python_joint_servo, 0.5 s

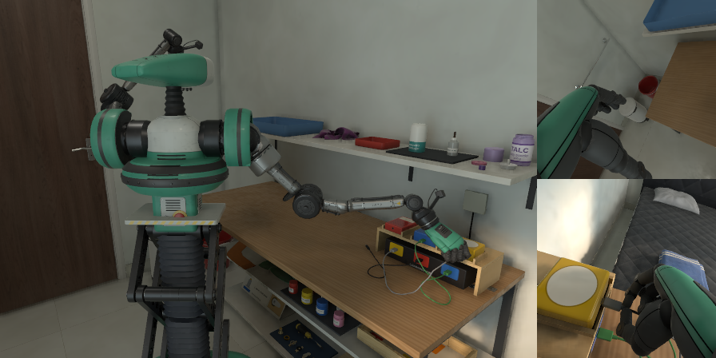R joints 3 39 106 61 -23 -59 55, -103 -876 107, 21 -33 -92, -86 -52 -1, 0, tips 18 38 106, 20 52 108, 7 43 65, -10 41 58, -21 40 53. L joints 114 20 -54 79 68 -115 49, 484 77 625, 0 0 -100, -100 0 0, 96, tips 15 12 123, 21 -106 124, 4 -106 125, -13 -107 122, -28 -104 102. Torso joints 327. Base. Camera -1097 -320 636, 97 2 -26, 2 -100 -1
right.servo_j([0.046, 0.680, 1.855, 1.068, -0.408, -1.025, 0.963])
right.gripper.move(0.000)
right.move_thumb(0.018, 0.038, 0.106)
right.move_index(0.020, 0.052, 0.108)
right.move_middle(0.007, 0.043, 0.065)
right.move_ring(-0.010, 0.041, 0.058)
right.move_little(-0.021, 0.040, 0.053)
left.servo_j([1.984, 0.356, -0.947, 1.377, 1.178, -2.010, 0.848])
left.gripper.move(0.096)
left.move_thumb(0.015, 0.012, 0.123)
left.move_index(0.021, -0.106, 0.124)
left.move_middle(0.004, -0.106, 0.125)
left.move_ring(-0.013, -0.107, 0.122)
left.move_little(-0.028, -0.104, 0.102)
torso.move(0.327)
base.move(0.000, 0.000, 0.000)

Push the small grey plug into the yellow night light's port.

right.servo_j([0.046, 0.701, 1.846, 1.030, -0.420, -1.013, 0.981])
right.move_thumb(0.018, 0.049, 0.100)
right.move_index(0.022, 0.043, 0.102)
right.move_middle(0.007, 0.044, 0.063)
right.move_ring(-0.010, 0.042, 0.056)
right.move_little(-0.021, 0.042, 0.051)
left.servo_j([1.984, 0.351, -0.950, 1.369, 1.176, -2.008, 0.846])
base.move(0.000, 0.000, -0.001)
